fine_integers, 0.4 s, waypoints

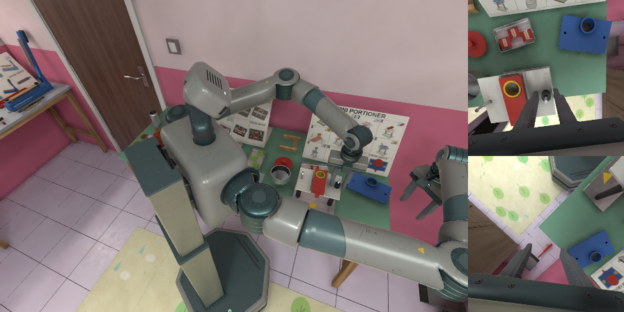R 624 -448 186, 0 0 -100, 34 94 0, 69. L 509 -216 166, 0 0 -100, 57 -82 0, 36. Base. Camera -127 -495 987, 34 60 -73, 83 -56 -7
62398,-44821,18586,5435,30928,-33,6896,50931,-21640,16627,-29927,-9433,51,3593,0,0,0

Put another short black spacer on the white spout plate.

65886,-39713,15489,15004,27583,3,6896,50969,-18519,22023,-29918,-9434,34,3593,5,10,-4
